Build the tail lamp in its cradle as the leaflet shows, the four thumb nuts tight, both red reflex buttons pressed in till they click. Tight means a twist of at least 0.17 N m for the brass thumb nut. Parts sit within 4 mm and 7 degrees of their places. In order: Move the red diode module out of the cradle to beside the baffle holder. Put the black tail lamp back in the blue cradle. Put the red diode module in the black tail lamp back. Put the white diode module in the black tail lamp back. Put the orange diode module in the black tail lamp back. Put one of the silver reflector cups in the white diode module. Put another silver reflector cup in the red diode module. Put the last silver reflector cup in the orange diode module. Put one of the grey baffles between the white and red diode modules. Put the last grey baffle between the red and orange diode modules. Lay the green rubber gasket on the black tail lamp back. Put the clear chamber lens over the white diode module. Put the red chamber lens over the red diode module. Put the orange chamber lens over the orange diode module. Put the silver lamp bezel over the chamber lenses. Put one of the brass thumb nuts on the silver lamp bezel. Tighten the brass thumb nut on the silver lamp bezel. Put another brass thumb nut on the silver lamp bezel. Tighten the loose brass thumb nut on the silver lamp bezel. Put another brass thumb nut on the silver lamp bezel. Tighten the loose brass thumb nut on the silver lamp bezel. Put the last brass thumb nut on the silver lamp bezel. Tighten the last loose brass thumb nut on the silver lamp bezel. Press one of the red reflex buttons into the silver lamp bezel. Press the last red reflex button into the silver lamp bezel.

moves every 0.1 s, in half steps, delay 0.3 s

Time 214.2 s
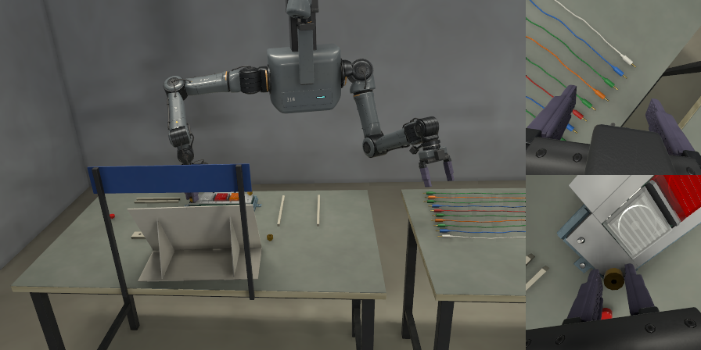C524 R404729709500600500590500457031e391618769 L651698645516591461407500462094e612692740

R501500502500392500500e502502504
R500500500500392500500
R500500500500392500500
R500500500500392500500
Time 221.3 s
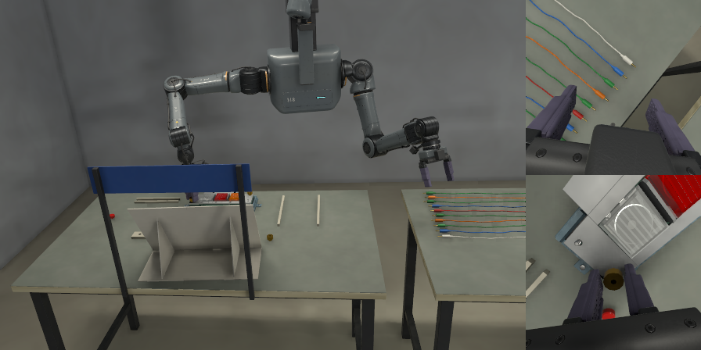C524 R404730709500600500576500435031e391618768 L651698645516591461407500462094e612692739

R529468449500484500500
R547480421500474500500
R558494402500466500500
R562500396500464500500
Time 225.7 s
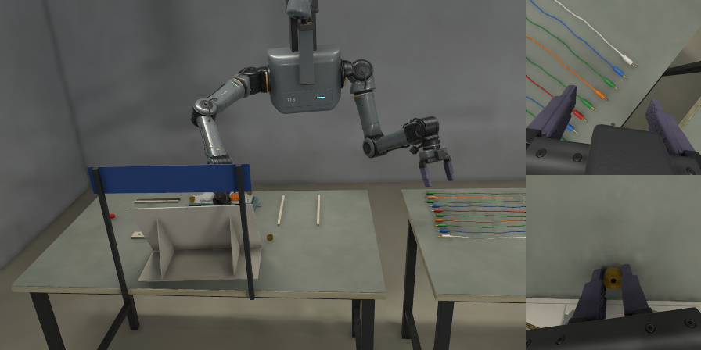C524 R446734637500600500599500516024e429626699 L651698645516591461407500462094e612692739

R513482542502426499500
R513496542502424499500
R512498541500424500500e481480516
R512500541500424500500e484480514
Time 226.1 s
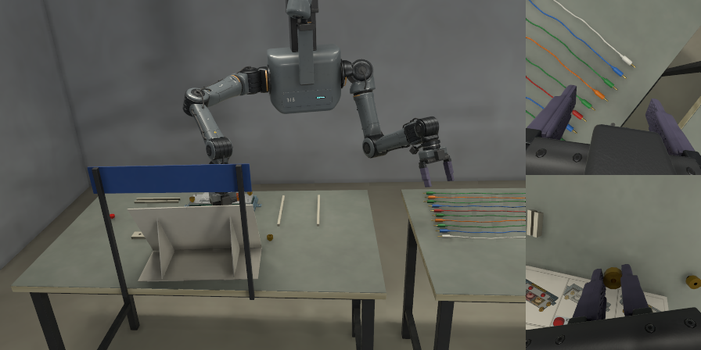C524 R448720643500600500586500551024e422617704 L651698645516591461407500462094e612692739

R512500541500424500500e484482514
R512500541500424500500
R511500541502424499500
R512500541502424499500
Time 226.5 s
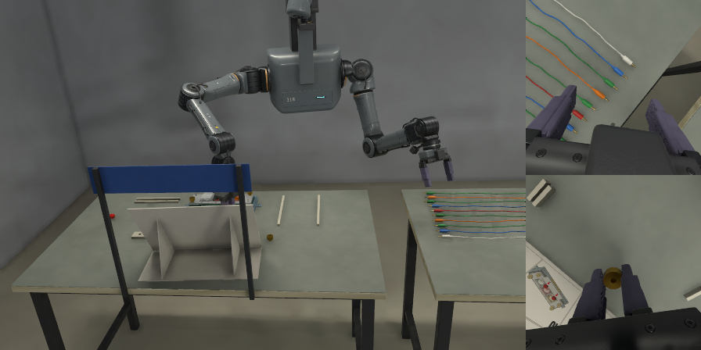C524 R451720652500600500543500590024e418613707 L651698645516591461407500462094e612692739

R512500541500424500500e483502517
R512500541500424500500e479514521
R511500541500424500500e477512522
R511500541500424500500
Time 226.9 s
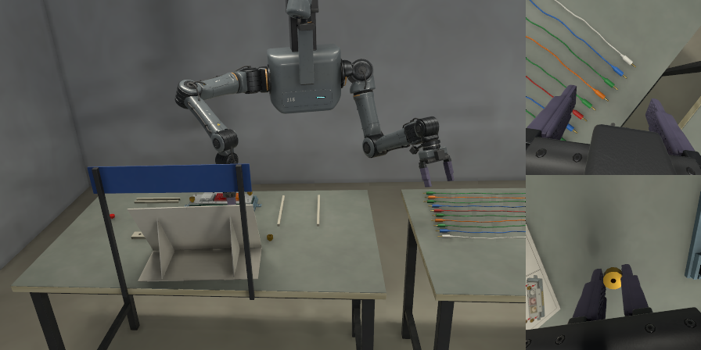C524 R454720661500600500486500599024e414611710 L651698645516591461407500462094e612692740

R512498541500424500500
R513500542502424499500
R512500541502424499500e487508515
R512500541500424500500
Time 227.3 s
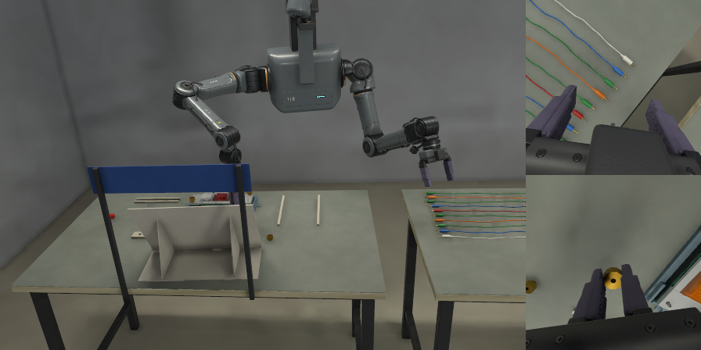C524 R456720670500600500433500574024e411613714 L651698645516591461407500462094e612691740

R512500541500424500500
R511500539499424498500
R512500541502424499500
R511500543502424499500e489508514
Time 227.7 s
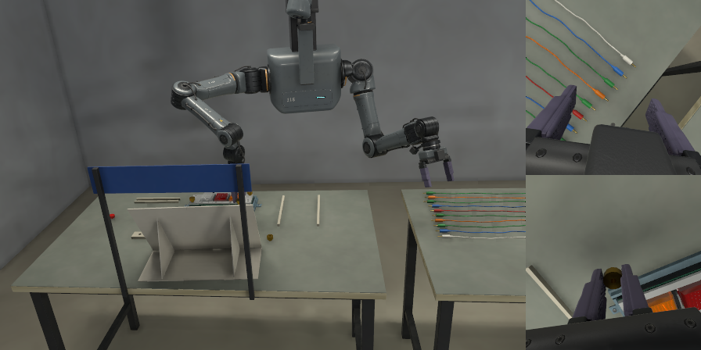C524 R459720680500600500403500524024e408613718 L651698645516591461407500462094e612692739

R512500541500422500500
R511500541500422500500
R512498541500424500500
R512500541501426497500
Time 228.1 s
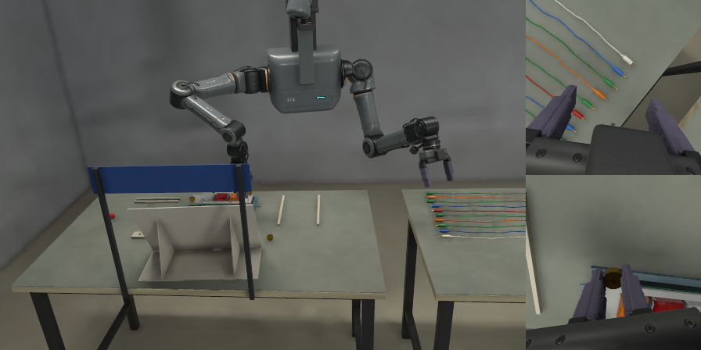C524 R462720689500600501406500466024e406615720 L651698645516591461407500462094e612693739

R511506539502430499500
R509512533500440500500e496516506
R507522519500462500500e496520502
R502528508500486500500
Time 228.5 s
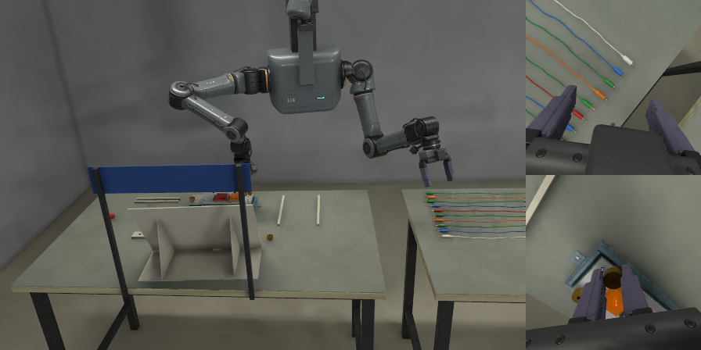C524 R465720698500600501441501420024e405615722 L651698645516591461407500462094e612692739

R500518500
R500506500500500500500
hold
hold
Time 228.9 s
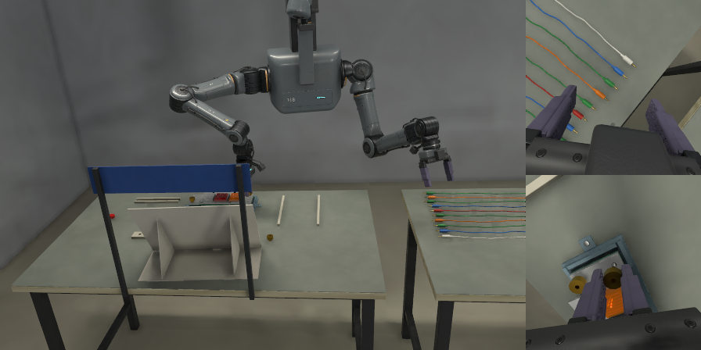C524 R466725702500600501461501408024e406619722 L651698645516591461407500462094e612692739

hold
R500502500
R500506500
R500508500
R502508499
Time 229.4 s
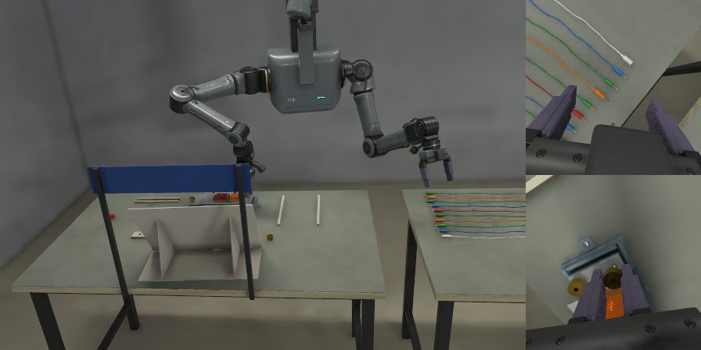C524 R466725702500600501461501408024e406619722 L651698645516591461407500462094e612692739

R501510497
R499510498
R498508501
R501506502
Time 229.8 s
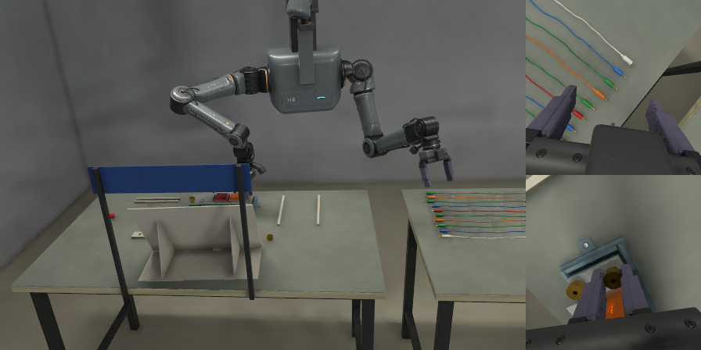C524 R466727701500600501461501408024e406620721 L651698645516591461407500462094e612692739

R500504500
hold
hold
R500502500500524500500
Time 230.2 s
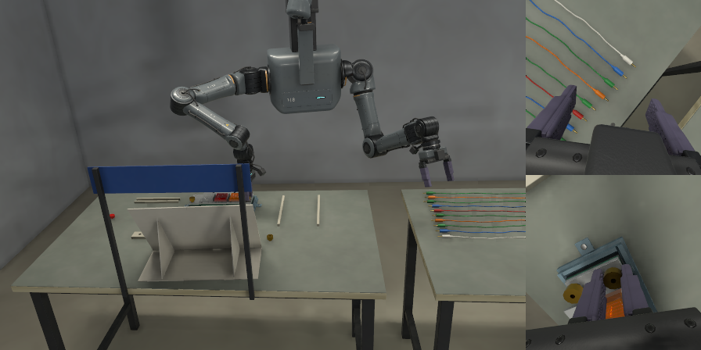C524 R466728702500600501461501408023e406621721 L651698645516591461407500462094e612692739

R500502500500552500500
R500502500500576500500
R500502500500592500500
R500502500500598500500e501502502
R500502500500600500500
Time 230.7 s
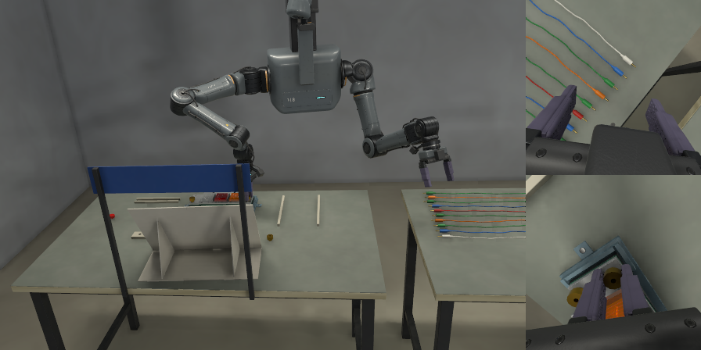C524 R466728702500600501439501421023e406622722 L651698645516591461407500462094e612692739

R502502499500602500500
R502502499501600502500
R502502499501600502500
R502502499500600500500e501506502
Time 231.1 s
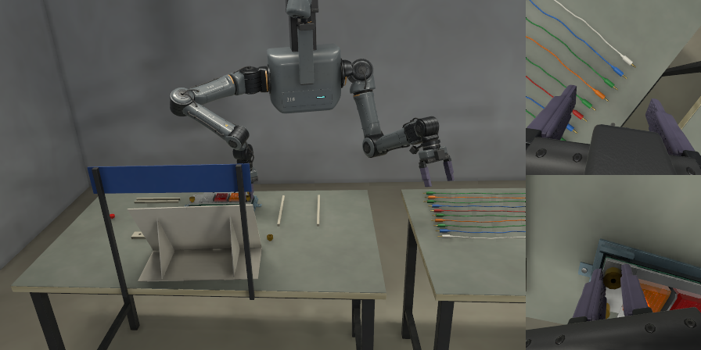C524 R466729701500600501401501484023e405623723 L651698645516591461407500462094e612692740

R500500500498600501500
R502500499498600501500
R502500499500600500500e500500500
R502500499500600500500
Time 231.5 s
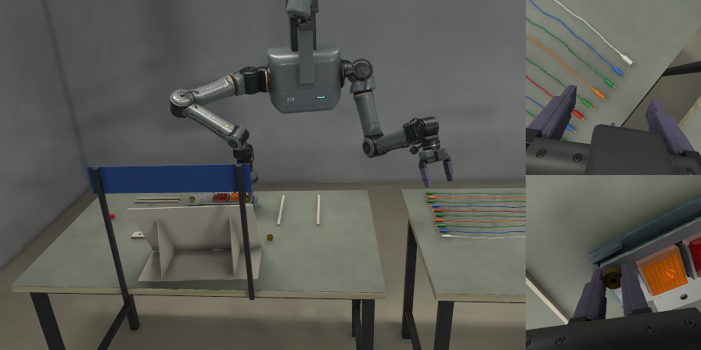C524 R466729702500600501418500557023e405624723 L651698645516591461407500462094e612692739

R502500499500600500500
R500500500500600500500
R500500500500600500500
R500500500500598500500e502500499
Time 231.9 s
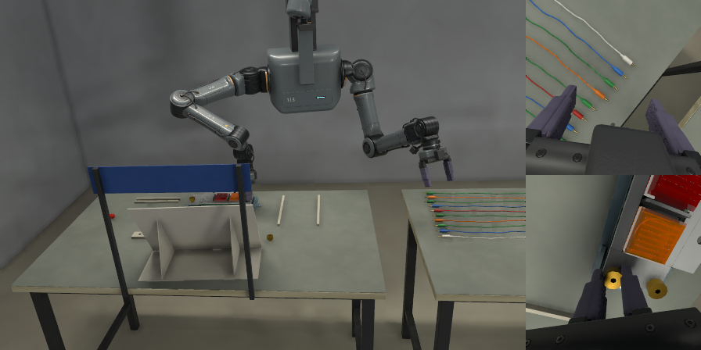C524 R466729701500600500481500598023e405625724 L651698645516591461407500462094e612692739

R500500500500598500500
R500500500500600500500
R500500500500600500500
R500500500500600500500
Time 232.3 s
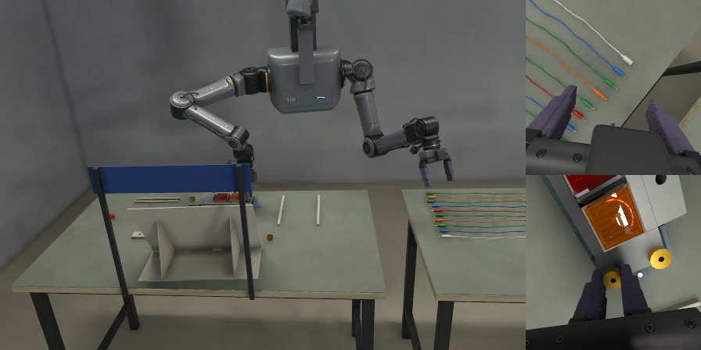C524 R466729701500600500554500584023e405626724 L651698645516591461407500462094e612692739

R500500500500598500500e502500499
R500500500500594500514
R500500500500572500508
R500500500500544500500
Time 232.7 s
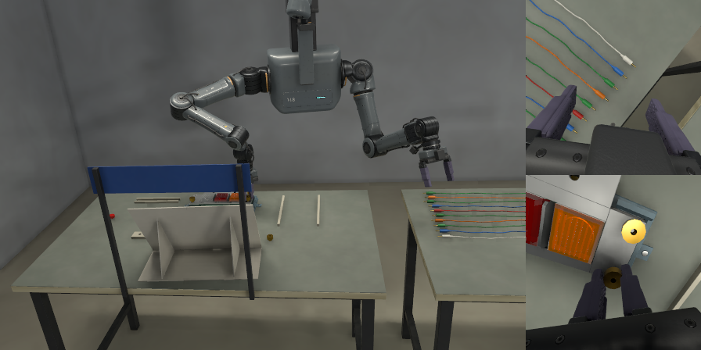C524 R466729701500600500597500523023e404627725 L651698645516591461407500462094e612692739

R500500500500522500500
hold
hold
hold
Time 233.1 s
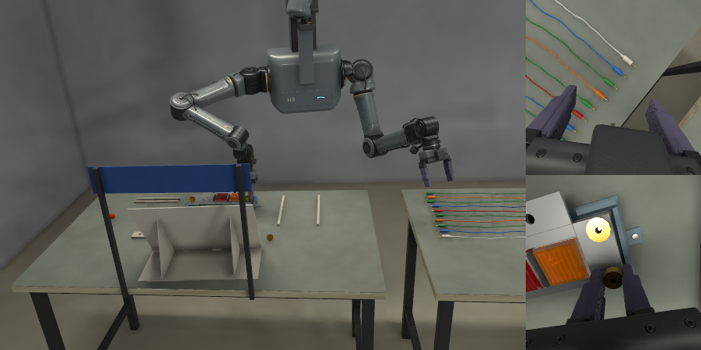C524 R466729701500600500597500476037e404628726 L651698645516591461407500462094e612692739

hold
hold
R500500500500474500500
R500500500500444500500
R500500500500418500500
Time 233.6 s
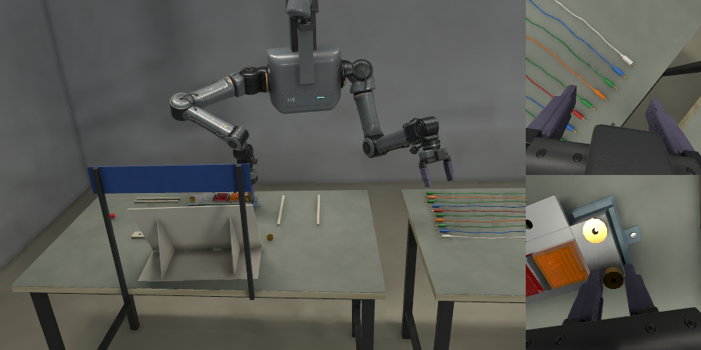C524 R466729701500600500597500475031e404628726 L651698645516591461407500462094e612692739

R500500500500400500500e502492495
R500500500500394500500
R500500500500394500500
R501500502502392499500
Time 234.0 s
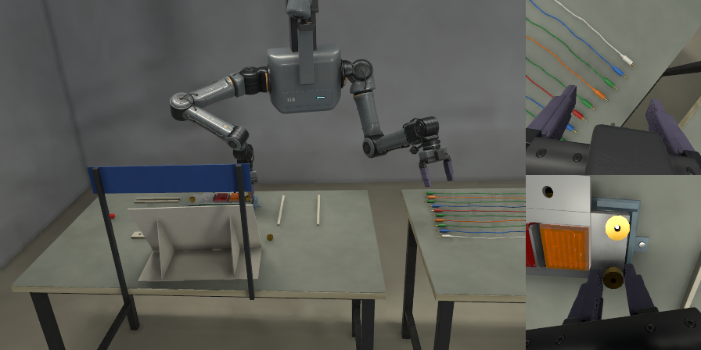C524 R466729702500600500594500533031e404627725 L651698645516591461407500462094e612692739

R501500502500392500500e502492495
R500500500500394500500
R501500497500394500500
R500500500500392500500
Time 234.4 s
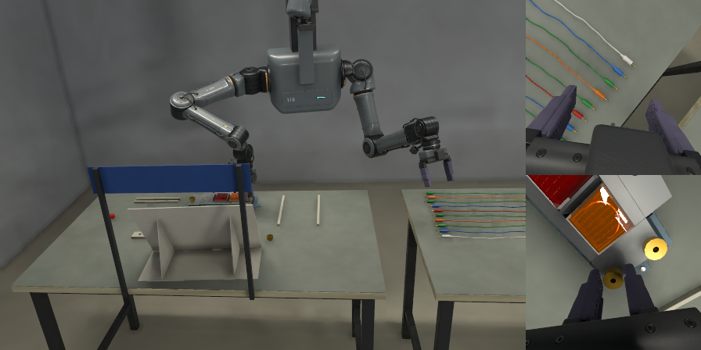C524 R466729702500600501540499592031e405626724 L651698645516591461407500462094e612692739

R500500500500392500500e499488494
R498500501500394500500
R500500500499394498500
R500500500499392498500
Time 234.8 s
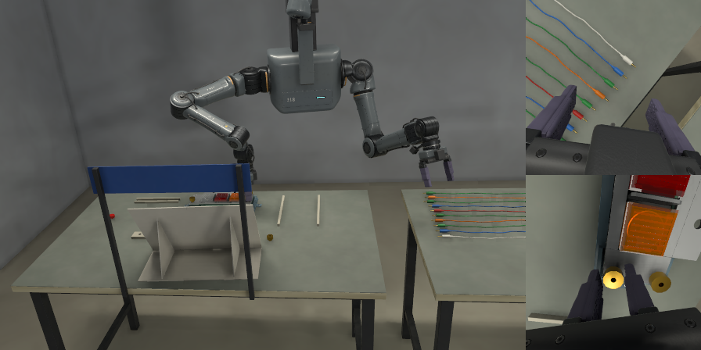C524 R466729702500600501459499591031e405625723 L651698645516591461407500462094e612692739

R500500500500392500500e500492496
R500500500500392500500
R500500500500392500500
R500500500500394500500e504494494
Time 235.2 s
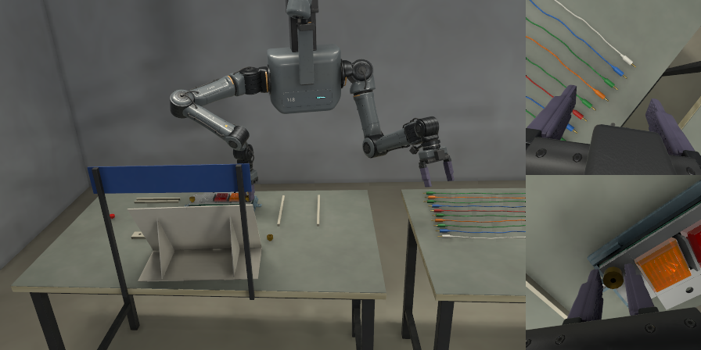C524 R466729702500600501405500532031e405623723 L651698645516591461407500462094e612692739

R500498500500394500500
R500498500499392498500
R500500500501392497500e501488497
R500502500500394500500
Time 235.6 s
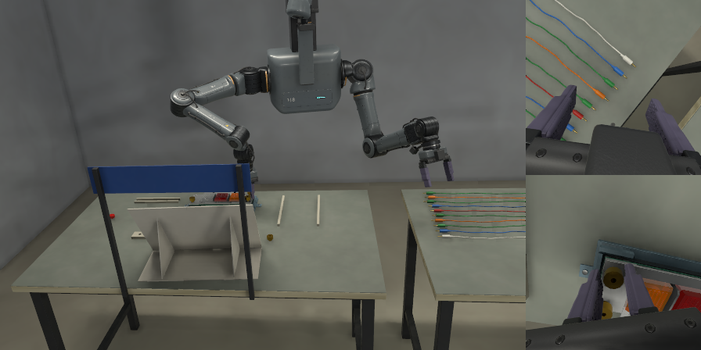C524 R466729702500600501408500461031e406623722 L651698645516591461407500462094e612692739

R501500497500394500500
R500500500500392500500
R500500500500392500500
R501500502502394499500e496502502
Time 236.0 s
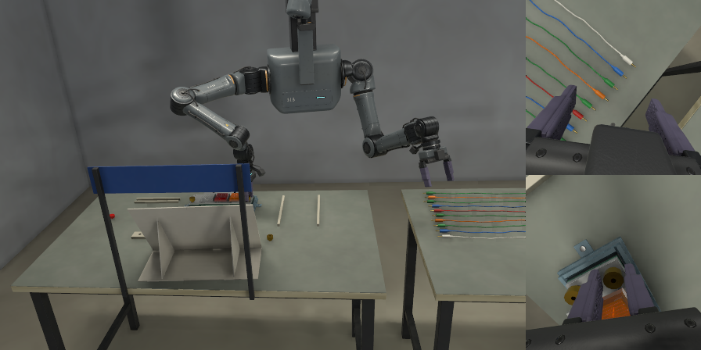C524 R466729701500600501475501403031e406621721 L651698645516591461407500462094e612692739

R500500500502398499485
R500500500500422500500
R500500500499456498500
R500500500500504500500
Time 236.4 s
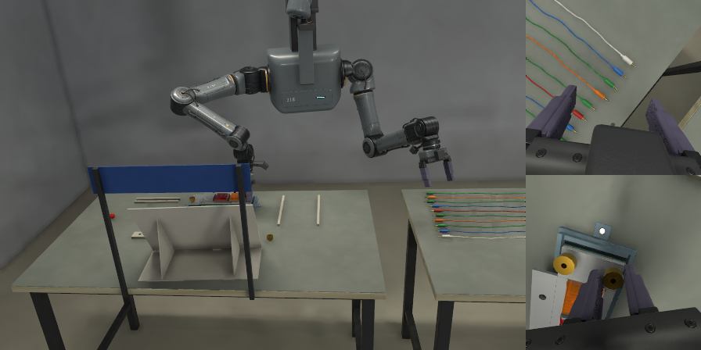C524 R466729702500600501553501415031e406621721 L651698645516591461407500462094e612692739

R498500501500548500500
R500500500500580500500
R500500500500600500500
R500500500500606500500e503504501
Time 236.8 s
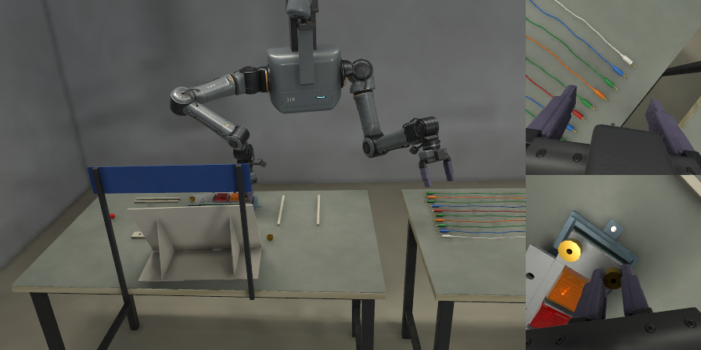C524 R466729702500600501555500416023e406621721 L651698645516591461407500462094e612692739

R500500500501608502500
R500500500501608502504
R500500500500608500500
R500500500500608500500e499502503
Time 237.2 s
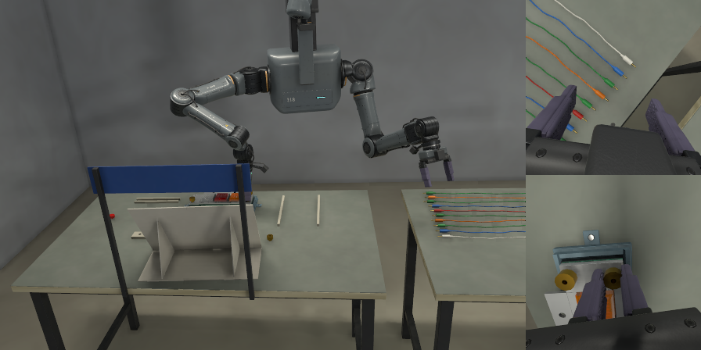C524 R466729701500600501478501402023e406622722 L651698645516591461407500462094e612692739

R500500500501608502500
R500500500501608502500
R500500500500608500500
R501500502500608500500
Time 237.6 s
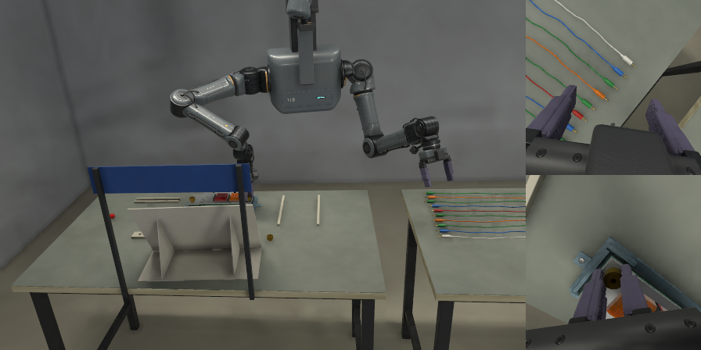C524 R466729701500600501413500450023e405624723 L651698645516591461407500462094e612692739

R501500502501608502500e498504501
R500500500501608502500
R500500500501608502500
R500500500500608500500e501502502
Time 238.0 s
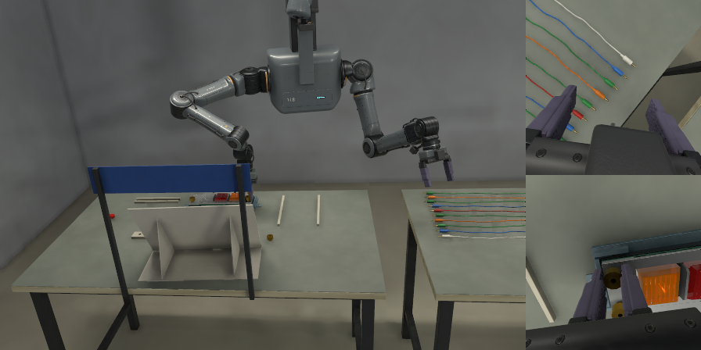C524 R466729702500600501405500531023e405625724 L651698645516591461407500462094e612692739

R500500500500608500500
R500500500501608502500
R500500500501608502500
R500500500501608502500e503502496
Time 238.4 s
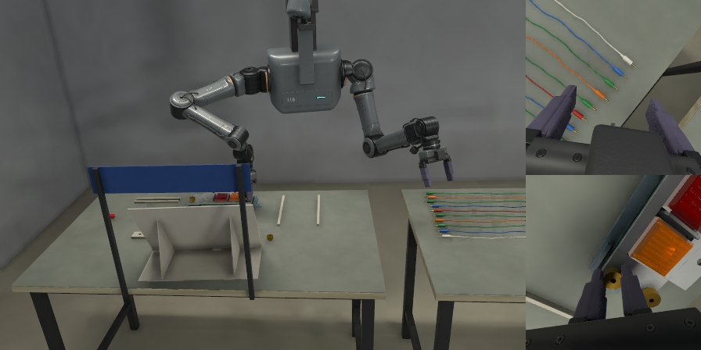C524 R466729702500600501458500591023e404626725 L651698645516591461407500462094e612692739

R502500499500608500500
R502500499500608500500
R500500500500608500500
R500500500500608500500
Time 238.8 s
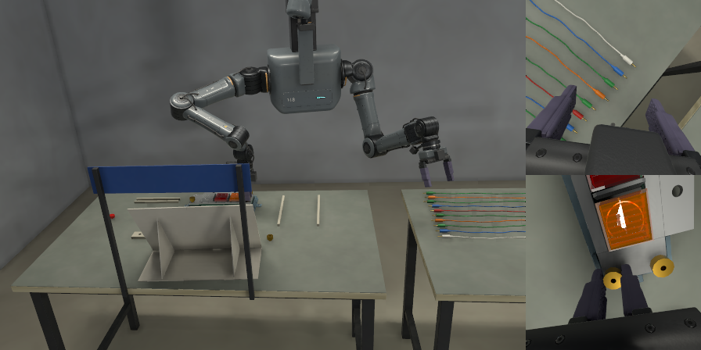C524 R466729702500600500539500592023e404627725 L651698645516591461407500462094e612692739

R500500500500608500500e502498499
R500500500500608500500
R500500500501604502515
R500500500501578502508
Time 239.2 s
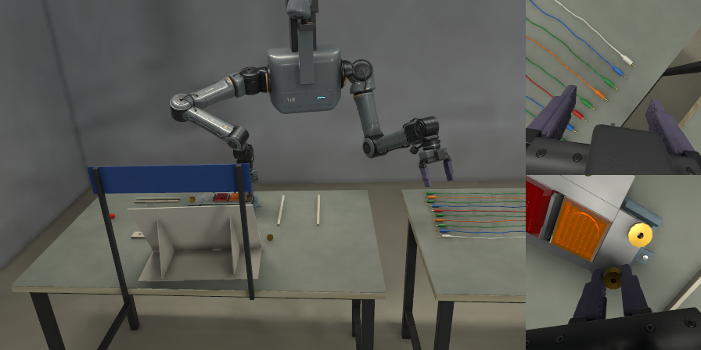C524 R466729702500600500594500533023e404628726 L651698645516591461407500462094e612692739

R500500500500548500500
R500500500500524500500
hold
hold
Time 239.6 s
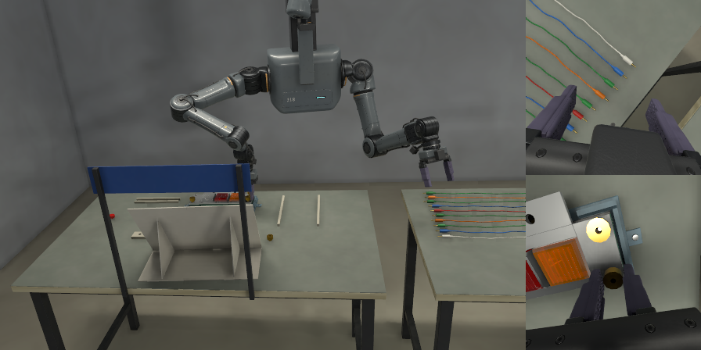C524 R466729702500600501597500474038e404629726 L651698645516591461407500462094e612692739

hold
hold
R500500500500472500500
R500500500500442500500
R500500500500418500500
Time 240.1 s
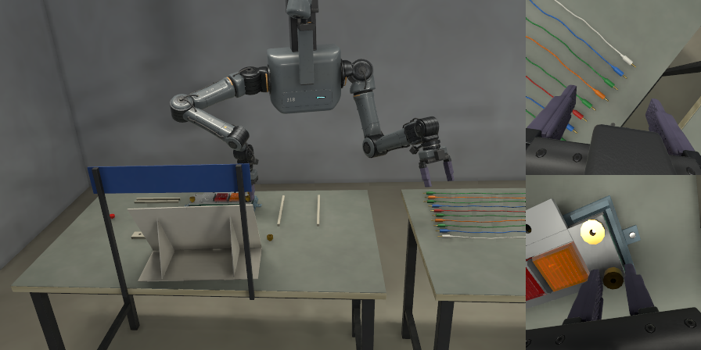C524 R466729702500600501596500471031e404630726 L651698645516591461407500462094e612692739

R500500500500402500500e498492496
R500500500500394500500
R499500498500392500500
R500500500502392499500e500492496
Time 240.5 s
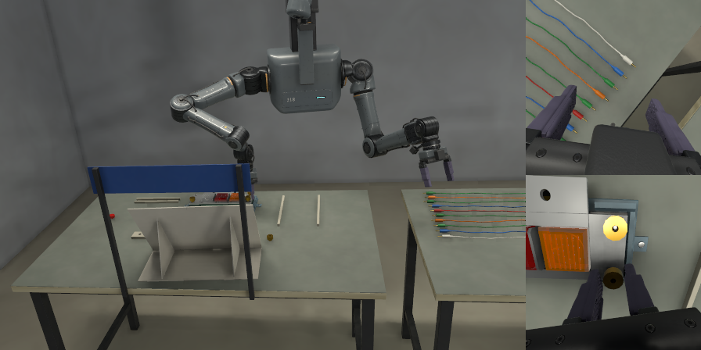C524 R466729702500600501596500529031e404629726 L651698645516591461407500462094e612692739

R500500500501392497500
R500500500499392498500
R499500503500392500500
R501500502500392500500e503490492
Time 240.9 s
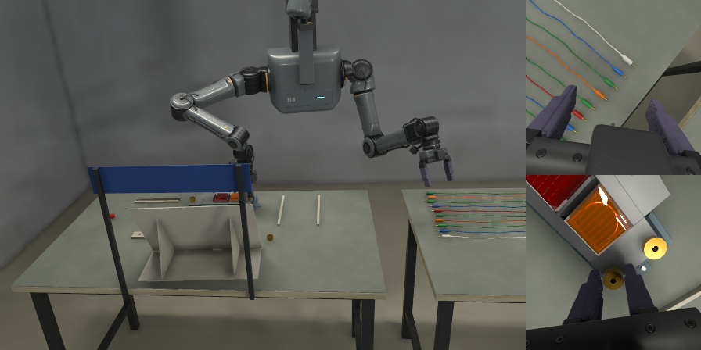C524 R466729701500600501543499590031e404628725 L651698645516591461407500462094e612692739

R500500500500392500500
R501500497499392498500
R500500500499392498500
R498500501500392500500
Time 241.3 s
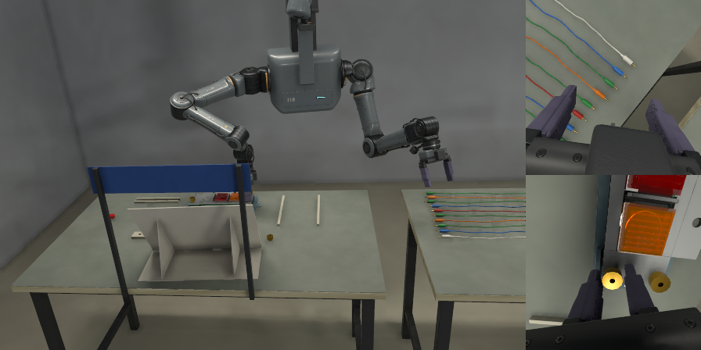C524 R466729702500600501462499592031e405626724 L651698645516591461407500462094e612692739

R500500500500392500500e503490492
R502500499500392500500
R499498498500392500500
R500500500499394498500
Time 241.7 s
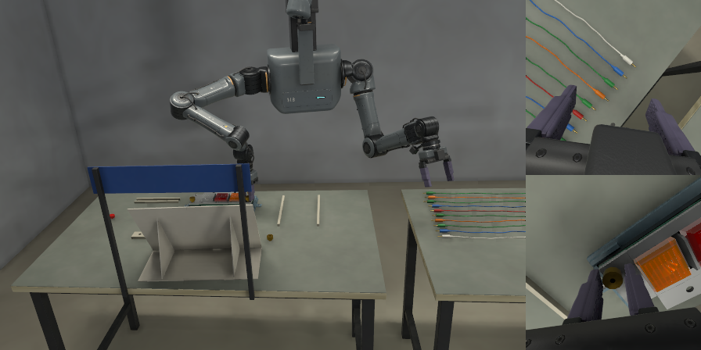C524 R466729702500600501406500534031e405625724 L651698645516591461407500462094e612692739

R500500500499392498500e500494500
R500500500500392500500
R500500500500392500500
R500500500500392500500e504492494
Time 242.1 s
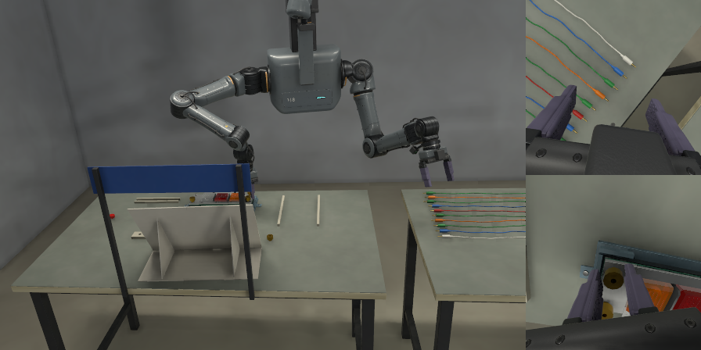C524 R466729702500600501412500453031e405624723 L651698645516591461407500462094e612692739

R500500500500392500500
R500500500501392497500
R501500502502392499500e500492496
R498500501500392500500
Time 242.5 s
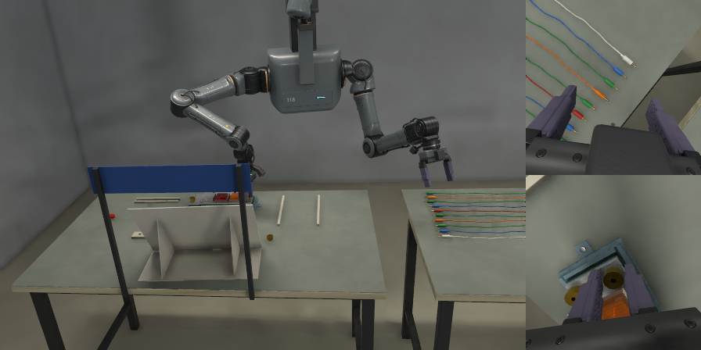C524 R466729701500600500475500403031e406623722 L651698645516591461407500462094e612692739

R499500498499398498485
R500500500500424500500e502490495
R500500500500456500500
R502500499500504500500
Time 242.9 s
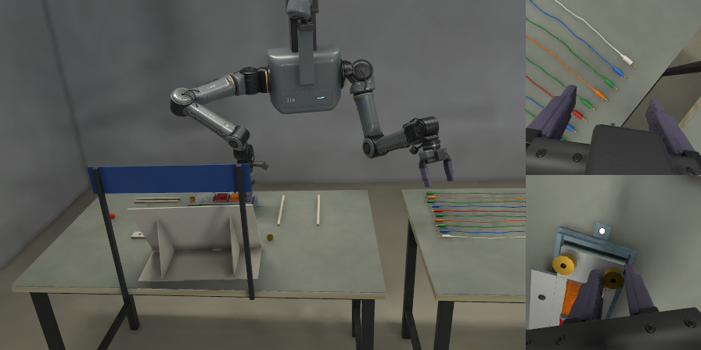C524 R466729701500600501553500415031e406622722 L651698645516591461407500462094e612692739

R500500500500548500500
R500500500500580500500
R500500500500598500500
R500500500500606500500e499504503
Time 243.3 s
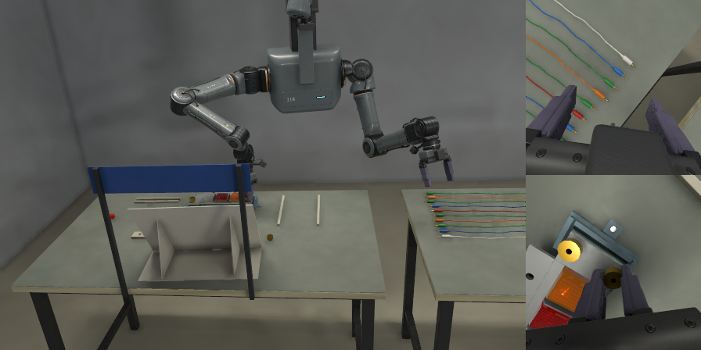C524 R466729702500600501554500416023e406621721 L651698645516591461407500462094e612692740

R498500501501608502500
R498500501501608502504
R500500500500608500500
R500500500500608500500e501504502
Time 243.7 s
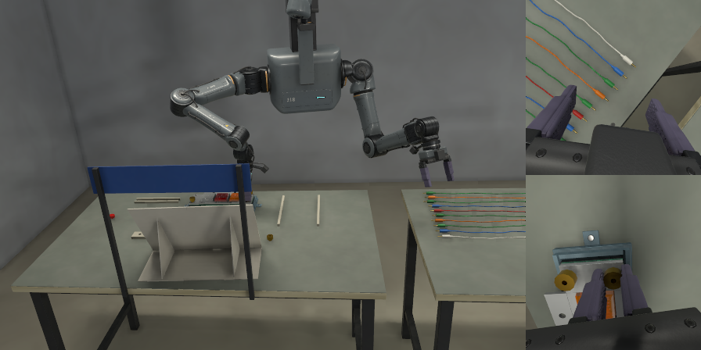C524 R466729701500600501479501402023e406622722 L651698645516591461407500462094e612692739

R500500500500608500500
R500500500501608502500
R500500500501608502500
R500500500500608500500e501502502
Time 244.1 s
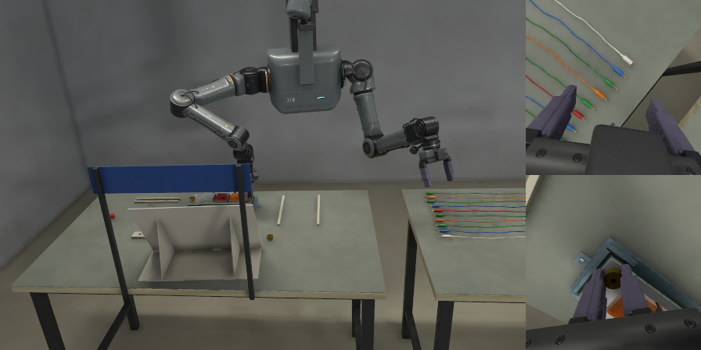C524 R466729701500600500413501450023e405624723 L651698645516591461407500462094e612692739

R500500500500608500500
R500500500500608500500
R500500500501608502500
R500500500501608502500
